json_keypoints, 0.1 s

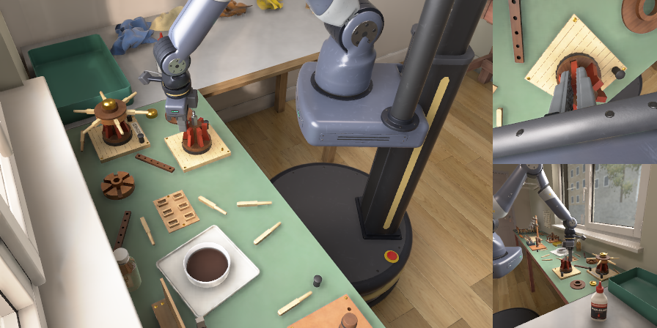R 477 104 89, 0 -11 -99, -2 -99 11, 8. Base. Camera 302 968 833, 1 -70 -72, -100 -2 1
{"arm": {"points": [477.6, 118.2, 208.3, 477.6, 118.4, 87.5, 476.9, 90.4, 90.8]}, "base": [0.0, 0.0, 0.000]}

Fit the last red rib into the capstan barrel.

{"arm": {"points": [477.3, 118.8, 205.7, 477.2, 115.0, 85.3, 476.7, 95.0, 87.6]}, "base": [0.0, 0.1, 0.000]}
